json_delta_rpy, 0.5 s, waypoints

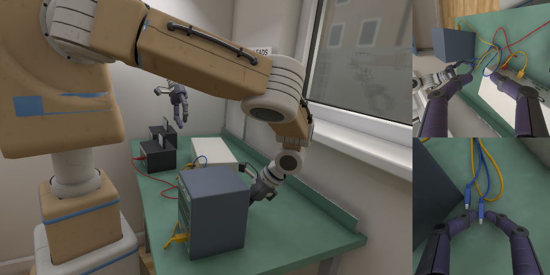R 381 -281 16, -19 47 -86, 93 38 0, 11, tips 0 -14 146, 0 13 146. L 357 7 225, -21 -66 -72, 8 73 -68, 27, tips 0 23 146, 0 -21 146. Base. Camera -62 -682 446, 58 75 -33, 80 -60 4

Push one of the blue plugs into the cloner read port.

{"right": {"position": {"x": 12.8, "y": 20.8, "z": 61.3}, "rotation": {"roll": 3.7, "pitch": -6.3, "yaw": 9.3}, "grip": 0.00, "thumb": {"thumb_x": 0.0, "thumb_y": 13.3, "thumb_z": -4.6}, "index": {"index_x": 0.0, "index_y": -18.5, "index_z": -7.8}}, "left": {"position": {"x": -15.6, "y": 0.2, "z": -1.4}, "rotation": {"roll": -0.2, "pitch": 1.1, "yaw": -0.9}, "grip": 0.21, "thumb": {"thumb_x": 0.0, "thumb_y": -0.7, "thumb_z": -0.7}, "index": {"index_x": 0.0, "index_y": 0.6, "index_z": 0.0}}, "base": {"forward": 0.1, "left": 0.0, "turn_left": 0.0}}
